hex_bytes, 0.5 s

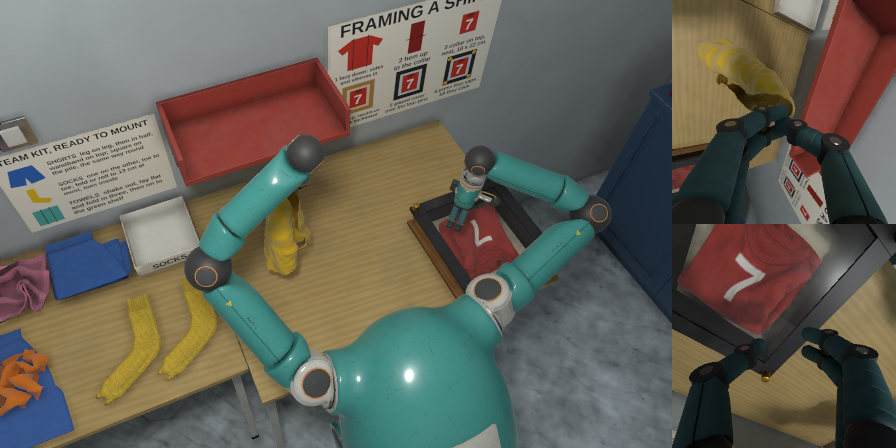R 345 1320 985, -5 100 2, -42 0 -91, 39, tips 0 -29 145, 12 27 146, -12 27 147. L -101 1048 898, -23 84 49, -49 -54 69, 0, tips 0 -1 141, 12 -3 144, -12 -3 144. Base. Camera 1491, 1 81 59, 100 -1 0

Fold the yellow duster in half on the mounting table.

659A5871184A6B0947B5180080F8008008008008007F1800800800800800800800FFF800800800800800800800800800800800800
